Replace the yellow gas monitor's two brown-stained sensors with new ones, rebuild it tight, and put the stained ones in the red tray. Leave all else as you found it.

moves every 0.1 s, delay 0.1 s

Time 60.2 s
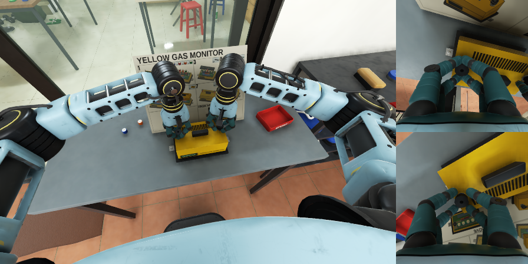C556 R523607332500600500407500538014t519485631i519515631m481515631r481485631e593562304 L485608325500600500587500549000t519505631i519494631m481494631r481505630e418558288 E489556

R500500499500576500500 L500499499500424500500
R500499499501575500500 L500499498500424500500
R500500499501575500500e499505499 L500499498500424500500
R499499499501576500500 L500499499500424500500
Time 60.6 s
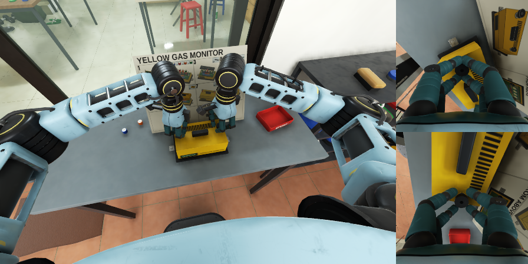C556 R523607332500600500470500595014t519485631i519515631m481515631r481485631e592565303 L485608325500600500518500598000t519505631i519494631m481494631r481505630e418560288 E489556

R500500498500576500500 L500499499500424501500
R500499498500576500500 L500499499500425501500
R500499499501576500500 L500499499500425500500
R500499499501576500500e498506499 L500499499500425500500
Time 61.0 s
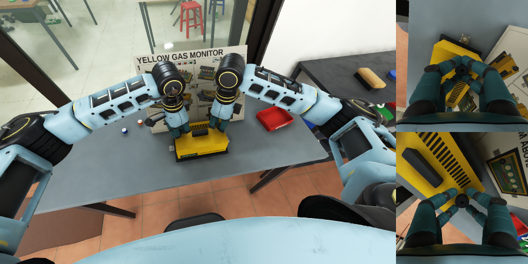C556 R523607332500600500554500584014t519485631i519515631m481515631r481485631e592567303 L485608325500600500436500577000t519505631i519494631m481495631r481506630e419562287 E489556

R500500499501573500500 L500499499500426500500
R500500499500563500500 L499499498500436500500
R500500499500551500500 L499499499500449500500
R499499499500535500500 L500499498500465500500
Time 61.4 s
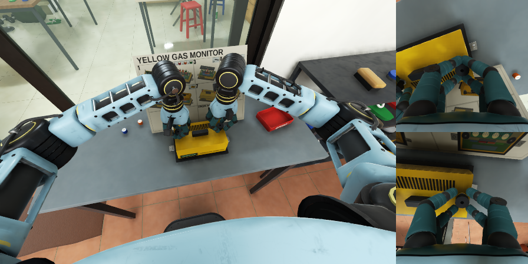C556 R523607332500600500598500519014t519485631i519515631m481515631r481485631e591569302 L485608325500600500400500507000t519505631i519494631m481495631r481506630e420565287 E489556

R499499498500522500500 L500499498500478500500
R499499498500511500500 L500499498500488500500t499490495i500514493m500514493r500489494
Lt499491496i500512494m500512494r500490495
Lr500491495
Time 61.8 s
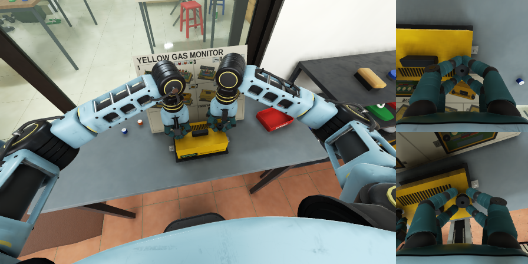C556 R523607332500600500600500493014t519485631i519515631m481515631r481485631e591570302 L485608325500600500402500480000t519505631i519494631m481495631r481506630e420567286 E489556

Lt500491496r500490495
Lt500490495i500514493m500514493r500488494
Lt500489495i500516492m500516492r500487494
Rt500504500i500495500m500495500r500505500 L499499499501501500500t500491495i500513493m500513493r500489494
R500499499500499500500 L499499499501502500500t500498498i500505497m500504497r500497498
R500499499500496500500r500505500 L499499499500504500500t500507499i500494499m500494499r500506500
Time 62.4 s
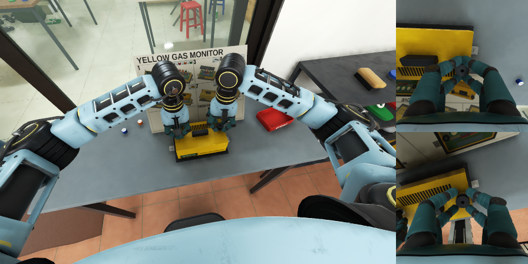C556 R523607332500600500600500492011t519487631i519513631m481513631r481486631e591570302 L485608325500600500402500480000t519505631i519494631m481495631r481506630e420567286 E489556

R500499499500493500500t500504500i500495500m500495500r500506500 L500499499500507500500t500509500i500491500m500491500r500509501
R500500499500486500500t500504500i500495500m500495500r500505500 L500499499500514500500
R500500499500477500500t500504500i500495500r500506500 L500499499500523500500i500494501m500494501
R500500499501463500500t500504501i500496500m500495500 L499499499500537500500
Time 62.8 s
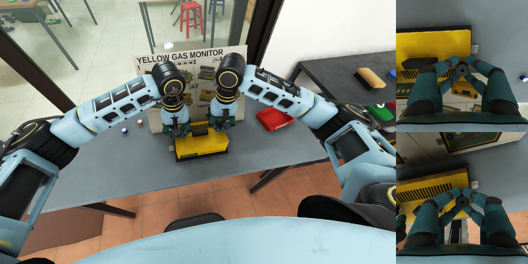C556 R523607332500600500600500503000t519491631i519508631m481509631r481492632e591570302 L485607325500600500400500491011t519514631i519487631m481487631r481513631e420566287 E489556

R499499499501447500500t500504501i500497500e501491503 L499500499500553500500
R499499499500434500500t500503499i500494498m500494498r500507497 L499500499500566500500
R499499499500427500500t500506496i500488494m500489494r500513493 L500499499500573500500
R500500499500425500500t500509494i500482490m500484491r500519490 L499499499500575500500
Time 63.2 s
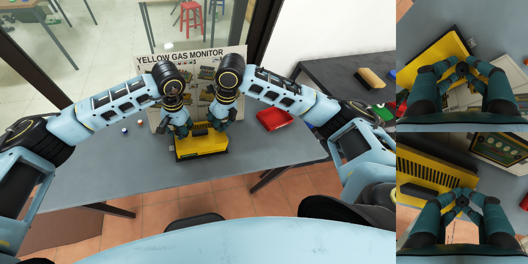C556 R523607332500600500580500560000t519494631i519507632m481506632r481493632e591568303 L485607325500600500413500550013t519515631i519485631m481485631r481515631e419564287 E489556

R499500499500424500500 L499499499500575500500
R499499499500424500500i500483491m500484492 L499500498500576500500
R499499499500424500500e500491503 L499499498500576500500
R499499499500424500500 L500499499500576500500
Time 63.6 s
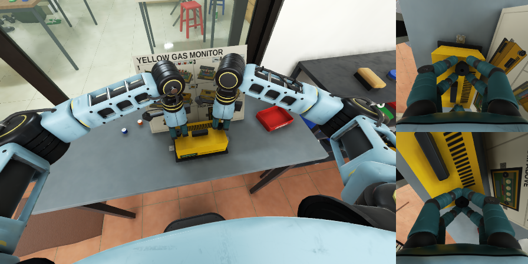C556 R523607332500600500506500600000t519495630i519506631m481505631r481494632e592566303 L484607325500600500482500598014t519515631i519485631m481485631r481515631e418561288 E489556

R499499499500424500500 L499499499500575500500
R499499499500424500500 L500499499500575500500
R499499499500424500500 L499500499500576500500
R499499499500424500500 L499500499500576500500
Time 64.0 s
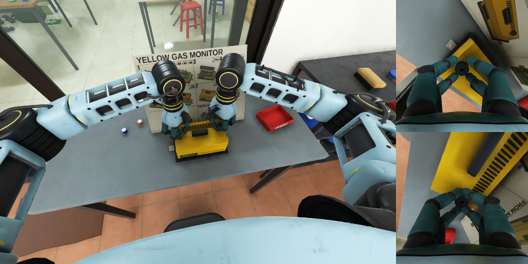C556 R523607332500600500427500568000t519495630i519506631m481505631r481494632e593563303 L485607325500600500564500577014t519515631i519485631m481485631r481515631e418558288 E489556

R499499499500424500500e500492502 L499499499500576500500
R499499499500424499500 L499499499500575500500
R499499499500425499500 L499499499500575499500
R499499499500425499500 L499500499500576499500
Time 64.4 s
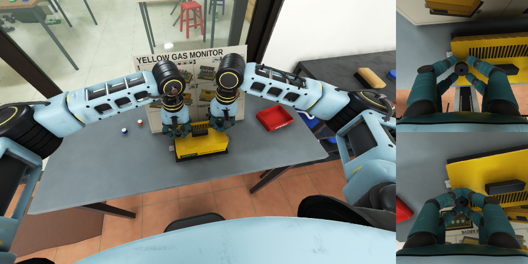C556 R523607332500600500401500487000t519495630i519506631m481505631r481494632e593561304 L485607325499600500600501500014t519515631i519485631m481485631r481515631e418556289 E489556

R499499499500424500500 L499500498500576500500
R500499499500424500500 L499500499500576500500
R500499499500424500500 L499499499500576500500
R499500500500424500500e500492502 L499499499500576500500
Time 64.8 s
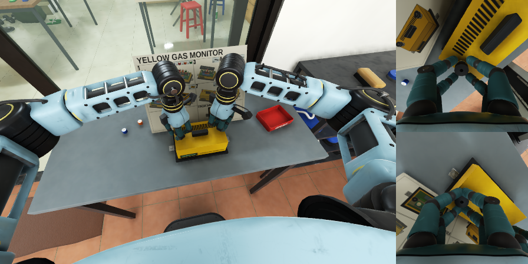C556 R523607332500600500446500416000t519495630i519506631m481505631r481494632e593560304 L485608325500600500563500423014t519515631i519485631m481485631r481515631e417554289 E489556

R499500500500424500500 L499499499500575500500
R499499499500424500500 L500500499500575500500
R499499499500424500500 L500500499499575500500
R499499499500431500500 L500500499499569500500
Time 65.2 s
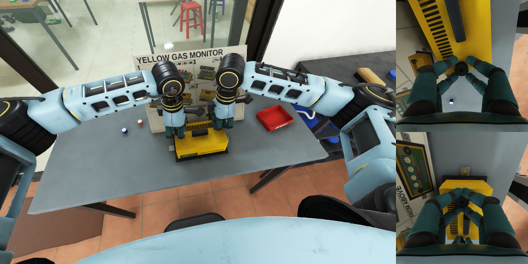C556 R523607332500600500531500405000t519495630i519506631m481505631r481494631e594558305 L485608325500600500481500402014t519515631i519485631m481485631r481515631e417552289 E489556

R499500499500442500500 L499499499500558500500
R499500499501457500500 L499499499500543500500
R499500499501472500500 L499499499500528500500
R499499499501484500500 L499500499500516500500
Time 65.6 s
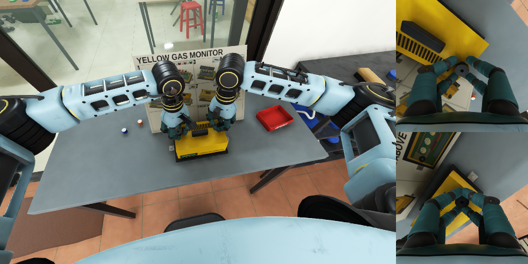C556 R523607332500600500582500443000t519495630i519506631m481505631r481494631e593557305 L485607325500600500426500433014t519515631i519485631m481485631r481515631e417551289 E489556

L499500499500508500500
R499499499500497500500
hold
hold
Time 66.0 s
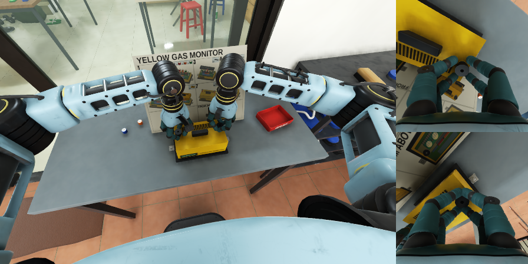C556 R523607332500600500587500451000t519495630i519506631m481505631r481494631e594557304 L484608325500600500419500441014t519515631i519485631m481485631r481515631e417551289 E489556

hold
R499500499500501500500t499507497i500486493m500487493r500516492 L500499499500499500500t500496500i500505500m500506500r500496500
R499500499500503500500t499501499i500495497m500496497r500506496 L500499499500497500500
R499500499500506500500t500493501i500506500m500506500r500495499 L499499499500494500500t500496500i500505500r500495500
R499499499500510500500t500491501i500509500m500510500r500491500 L499500499500490500500t500495500i500505500m500506500r500495500
R499499499500518500500t500492501 L499500499500482500500i500505500m500501500r500495500
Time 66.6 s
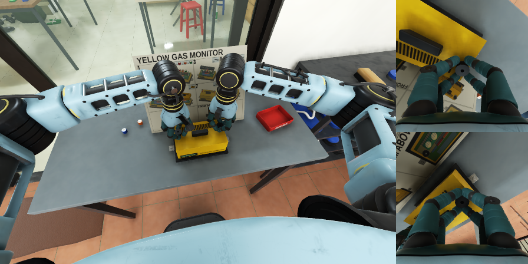C556 R523607332500600500586500449000t519493630i519507631m481507631r481493631e594557304 L485607325500600500421500439006t519511631i519489631m481489632r481512631e417551289 E489556

R500499499500528500500i500507500 L499500499500471500500t500495500i500505500r500495500
R500500499500545500500i500503500r500497500 L500499498500454500500t500496500i500504500r500495500
R500500499500560500500e498500501 L500499498501440500500t500497498i500506497m500508497r500495498
R499500499500571500500 L500499499501430500500t500492496i500513494m500516494r500490495
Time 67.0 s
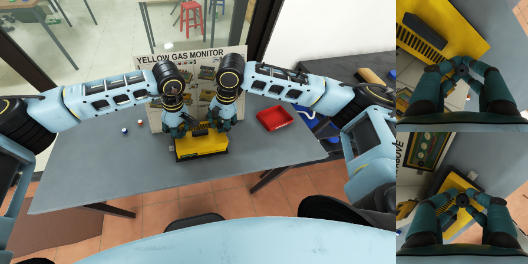C556 R523607332500600500568500426014t519485631i519515631m481515631r481486631e594558304 L485608325500600500442499418000t519507631i519493632m481491632r481506631e417552289 E489556

R499499499500575500500 L500499499501426500500t500489495i500518491m500521491r500485492
R500499498500576500500 L500498499500424500500t500489495e500507499
R500499498500575500500 L500498498500424500500
R500499499500575499500 L500498498500424500500
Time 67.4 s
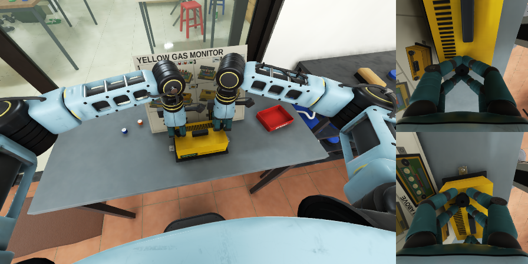C556 R523607332500600500491500400014t519485631i519515631m481515631r481485631e594558304 L485607325500600500521500402000t519506631i519495631m481494631r481505630e417553289 E489556

R500499499500576500500 L500498498501424500500
R500499499500576500500 L500498499501424500500
R500500498500576500500e498504500 L500498499501424500500
R500499499500576500500 L500499498500424500500
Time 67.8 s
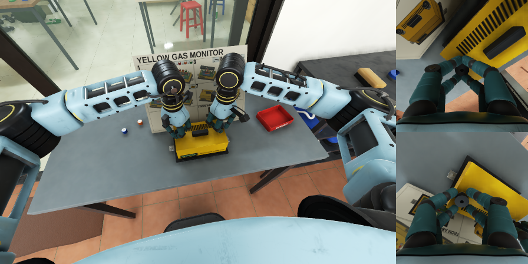C556 R523607332500600500418500443014t519485631i519515631m481515631r481485631e593560304 L485607325500600500589500454000t519506631i519495631m481494632r481505631e418555288 E489556

R500500499500576500500 L500499498500424500500
R500500499500575500500 L500499499500424500500
R500500499500575500500 L500499499500424500500
R500499498500575500500e498504500 L500499499500424500500
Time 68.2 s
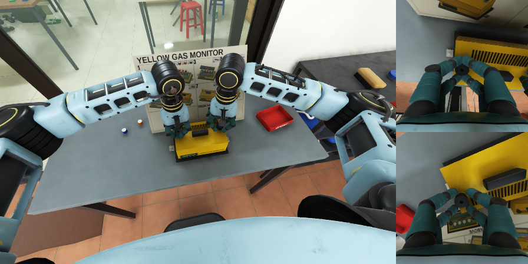C556 R523607332500600500404500527014t519485631i519515631m481515631r481485631e593562304 L485607325500600500592500539000t519506631i519495631m481494632r481505631e418557288 E489556

R499499499501576500500 L500499499500425500500
R499499499501576500500 L500499499500425501500r500485492
R499500499501576500500 L500499499500425501500e503510499
R500500499500576500500 L500500499500424500500
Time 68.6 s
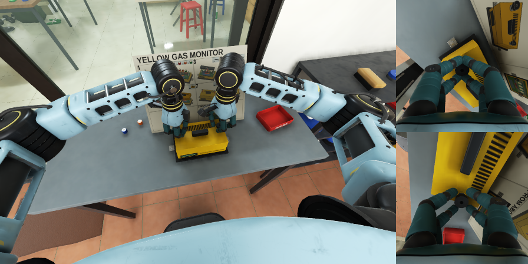C556 R523607332500600500459500591014t519485631i519515631m481515631r481485631e592564304 L485607325500600500529500596000t519506631i519495631m481494631r481505631e418558288 E489556

R500499499500576500500 L500500499500424500500
R500499499500575500500e498505499 L499500498500424500500
R500499498501575500500 L499500499500424500500
R500500499501575500500 L499500498500424500500
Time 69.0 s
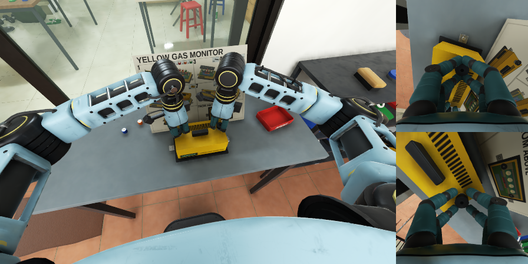C556 R523607332500600499544500590014t519485631i519515631m481515631r481485631e592566303 L485607325500600500445500583000t519506631i519495631m481494631r481505631e419562288 E489556

R500500499501574500500 L500500499500426500500
R499500499500564500500 L500499499500436500500
R499499499500551500500 L500499499500449500500
R499499498500535500500 L499499499500465500500
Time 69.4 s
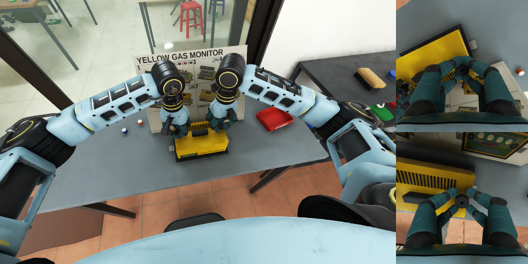C556 R523607332500600500596500526014t519485631i519515631m481515631r481485631e591569302 L485607325500600500401500514000t519506631i519495631m481494631r481505631e419565287 E489556

R500499498501522500500 L499500499500478500500
R500500498500511500500 L499500498500489500500
Lt499491496i500514493m500515492r500488494
Lt499493497i500511494m500513494r500490495
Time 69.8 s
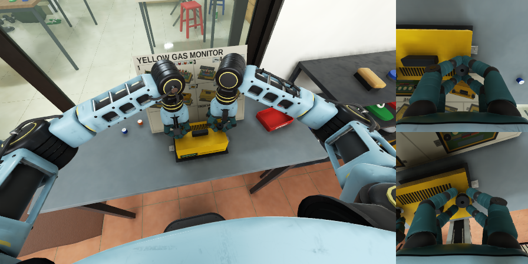C556 R523607332500600500600500494014t519485631i519515631m481515631r481485631e591570302 L485607325500600500402500481000t519506631i519495631m481494631r481505631e420566287 E489556

hold
hold
R499499499501499499500t500505500i500496500m500496500r500505500 L500498499500501500500
R499499499501498499500 L500497499500502500500
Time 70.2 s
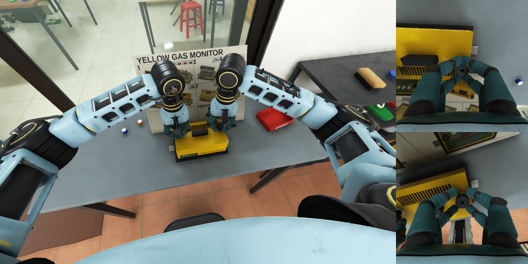C556 R523608332500600500600500493014t519485631i519515631m481515631r481485631e591570302 L485607325500600500402500480000t519506631i519495631m481494632r481506631e420566287 E489556

R499499499500495500500t500505500i500496500m500496500r500505500 L500495499500506500500
R500499499500490500500t500505500i500495500m500495500r500505500e501494502 L499494499500509500500
R500499499500481500500t500505500r500505500 L499492499500513500500
R500499499500471500500t500505500i500496500m500495500r500505500 L500491499500517500500
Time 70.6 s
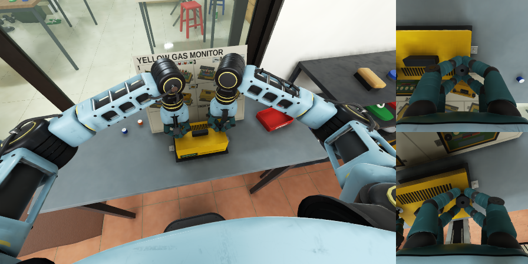C556 R523607332500600500600500498004t519491631i519511631m481511631r481490631e590570302 L485606325500600500401500485000t519506631i519495631m481494632r481506631e420565287 E489556

R500499499500455500500i500495500m500495500r500505500 L500490499500525500500
R500499499500440500500m500495500 L500490499500533500500e497485503
R500499499500430500500t500505498i500493498m500494498r500507497 L500491499500538500500i500513494m500513493r500488494e496483503
R500499499500426500500t500509496i500488494m500489494r500514493 L499491499500540500500t500491496i500514493m500515492r500487493
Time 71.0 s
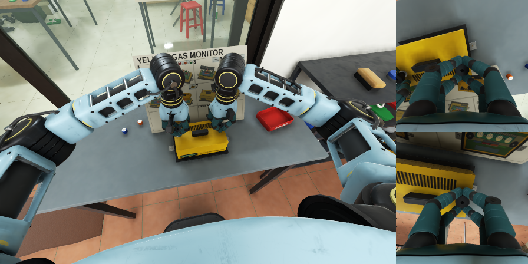C556 R523607332500600500591500542000t519494632i519508632m481507631r481493632e591568303 L485603325500600500401500511000t519506631i519495631m481494632r481506631e420563288 E489556

R499499499500425500500t500512494i500483491m500485491r500518490 L499493499500540500500t500490495i500516492m500516491r500485492
R499499500500424500500 L499495499500540500500m500517491
R499498500500424500500m500485492r500518490 L500497499500540500500
R499498500500424500500r500518491e501491502 L499498499500540500500
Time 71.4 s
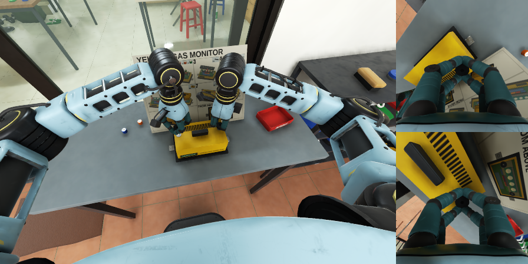C556 R523607332500600500527500596000t519496631i519507631m481505630r481494631e592566303 L484600325500600500416500555000t519506630i519495631m481495631r481506631e419558289 E489556

R499498499500424500500 L499499499500540500500
R499498499500424499500 L499499499500540500500
R499498499500424499500 L499500499500540500500
R499498499500424499500 L499500499500540500500
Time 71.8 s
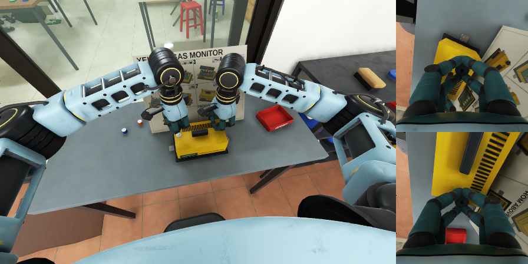C556 R523607332500600500443500582000t519496631i519507631m481505630r481494631e593563303 L484600325500600500450500586000t519506630i519495631m481495631r481506631e418557289 E489556

R499498500499424500500 L499500499500540499500
R499498499499424500500e501492502 L500499498500540499500
R499499499500425500500 L500499498500540500500
R499498499500425500500 L499499498500540500500
